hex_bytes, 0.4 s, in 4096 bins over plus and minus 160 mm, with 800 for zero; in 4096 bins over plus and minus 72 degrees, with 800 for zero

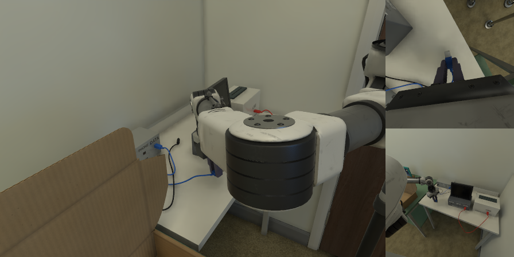R 49 457 601, 13 99 8, 58 -1 -81, 14. Base. Camera 520, -2 46 89, 100 4 0

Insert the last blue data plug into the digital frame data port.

9487E67DC88B805480F49800800800
